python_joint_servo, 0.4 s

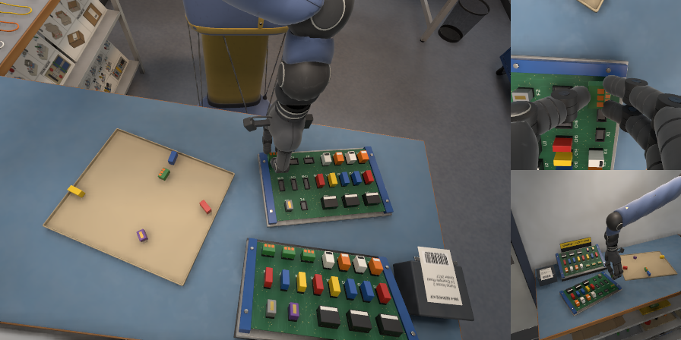R joints 118 17 -113 108 -69 23 0, 689 20 104, -3 -1 -100, -100 1 3, 12, tips 0 -17 175, 15 17 178, -15 17 177. Torso joints 593. Camera 986 -111 657, -42 13 -90, 12 99 9
arm.servo_j([2.064, 0.297, -1.979, 1.881, -1.200, 0.393, -0.009])
arm.gripper.move(0.012)
arm.move_thumb(0.000, -0.017, 0.175)
arm.move_index(0.015, 0.017, 0.178)
arm.move_middle(-0.015, 0.017, 0.177)
torso.move(0.593)

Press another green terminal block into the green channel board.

arm.servo_j([2.019, 0.201, -1.950, 1.843, -1.185, 0.380, 0.082])
arm.gripper.move(0.000)
arm.move_thumb(0.000, 0.001, 0.167)
arm.move_index(0.015, 0.001, 0.171)
arm.move_middle(-0.015, 0.003, 0.172)
